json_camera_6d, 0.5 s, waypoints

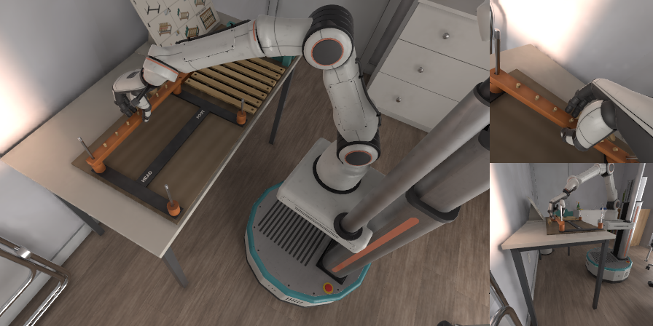R -365 -167 967, -10 53 84, -88 -45 17, 37, tips 21 37 176, 33 95 178, 8 95 178, -14 58 86, -31 57 76. Base. Camera 1617, 8 -53 -84
{"arm": {"position": [-0.365, -0.167, 0.967], "rotation": [-0.469, 0.722, -0.509, -0.877, -0.448, 0.173], "gripper": 0.037, "thumb": [0.021, 0.037, 0.176], "index": [0.033, 0.095, 0.178], "middle": [0.008, 0.095, 0.178], "ring": [-0.014, 0.058, 0.086], "little": [-0.031, 0.057, 0.076]}, "base": [0.000, 0.000, 0.000]}

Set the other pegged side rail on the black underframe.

{"arm": {"position": [-0.350, -0.221, 0.920], "rotation": [-0.469, 0.722, -0.509, -0.877, -0.448, 0.173], "gripper": 0.033, "thumb": [0.022, 0.040, 0.176], "index": [0.034, 0.093, 0.178], "middle": [0.009, 0.092, 0.178], "ring": [-0.014, 0.057, 0.094], "little": [-0.030, 0.056, 0.085]}, "base": [0.000, 0.000, 0.000]}
